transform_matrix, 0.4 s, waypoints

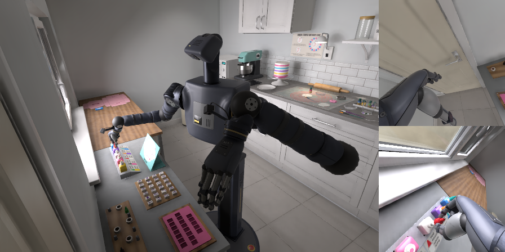R 262 -681 148, 0 0 -100, -4 -100 0, 6, tips 15 31 124, 16 59 125, 7 45 62, -10 42 56, -22 41 51. L 466 324 474, 0 0 -100, -100 0 0, 96, tips 15 12 123, 21 -106 124, 4 -106 125, -13 -107 122, -28 -104 102. Base. Camera 809 578 860, -64 -63 -44, -67 74 -7
right matrix: 0.999 -0.040 -0.001 0.262 -0.040 -0.999 -0.002 -0.681 -0.001 0.002 -1.000 0.148; gripper: 0.006; thumb: 0.015 0.031 0.124; index: 0.016 0.059 0.125; middle: 0.007 0.045 0.062; ring: -0.010 0.042 0.056; little: -0.022 0.041 0.051
left matrix: 0.001 -1.000 -0.001 0.466 -1.000 -0.001 0.000 0.324 0.000 0.001 -1.000 0.474; gripper: 0.096; thumb: 0.015 0.012 0.123; index: 0.021 -0.106 0.124; middle: 0.004 -0.106 0.125; ring: -0.013 -0.107 0.122; little: -0.028 -0.104 0.102
base: 0.000 0.000 0.000

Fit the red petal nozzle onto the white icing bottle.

right matrix: 0.999 -0.040 -0.001 0.262 -0.040 -0.999 -0.001 -0.682 -0.001 0.001 -1.000 0.142; gripper: 0.000; thumb: 0.017 0.041 0.121; index: 0.017 0.050 0.122; ring: -0.011 0.043 0.056; little: -0.021 0.042 0.051
left matrix: 0.000 -1.000 0.000 0.466 -1.000 0.000 0.000 0.324 0.000 0.000 -1.000 0.474
